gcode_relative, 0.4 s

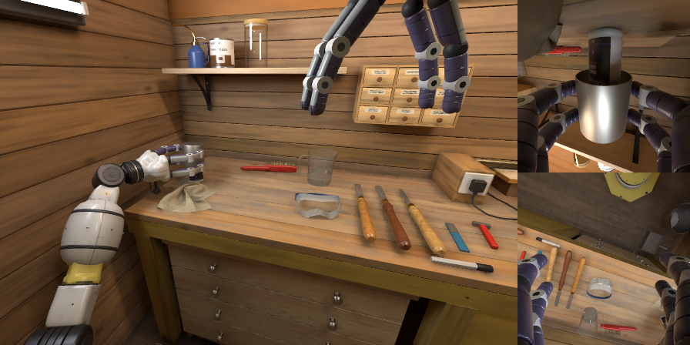R 675 0 420, 0 0 -100, -44 90 0, 202, tips 29 -117 235, 29 116 235, -29 116 235, -29 -116 235. L 995 671 123, 96 -27 -5, 27 96 0, 88, tips 29 56 234, 29 -57 234, -29 -57 234, -29 56 234. Camera 194 34 463, 86 34 -39, 37 -93 0

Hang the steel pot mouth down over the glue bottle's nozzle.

T1 G91 G1 X0.0 Y0.1 Z0.0
T2 G91 G1 X-0.2 Y0.4 Z-0.1 A0.2 B0.3 C0.0 S75.1
T2 M100 (thumb) 0.0 16.5 3.1
T2 M100 (index) 0.0 -23.8 3.7
T2 M100 (middle) 0.0 -23.8 3.6
T2 M100 (ring) 0.0 23.4 3.7
